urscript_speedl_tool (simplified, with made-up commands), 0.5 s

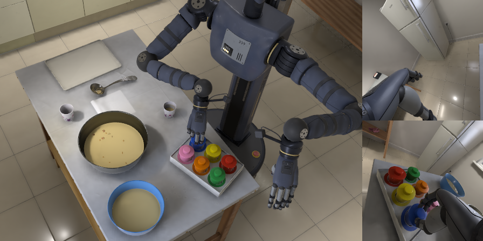R 184 1431 969, 0 100 -1, -12 -1 -99, 23, tips 16 27 124, 24 65 125, 6 64 124, -10 42 58, -21 41 52. L 388 1185 614, 0 100 0, 17 0 98, 96, tips 15 12 123, 21 -106 124, 4 -106 125, -13 -107 122, -28 -104 102. Base. Camera 1522, 6 80 59, 100 -8 0

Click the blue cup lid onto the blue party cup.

right: speedl(in_tool([-0.001, 0.001, -0.006, 0.00, 0.00, 0.00]), a=5)
right: rq_move(235)
right: set_thumb([0.000, 0.000, 0.000])
right: set_index([0.000, 0.000, 0.000])
right: set_middle([-0.001, 0.003, 0.003])
right: set_ring([0.000, 0.000, 0.000])
right: set_little([0.000, 0.000, 0.000])
left: speedl(in_tool([0.000, 0.000, 0.000, 0.00, 0.00, 0.00]), a=5)
left: rq_move(0)
left: set_thumb([0.000, 0.000, 0.000])
left: set_index([0.000, 0.000, 0.000])
left: set_middle([0.000, 0.000, 0.000])
left: set_ring([0.000, 0.000, 0.000])
left: set_little([0.000, 0.000, 0.000])
set_base([0.000, 0.000, 0.000])
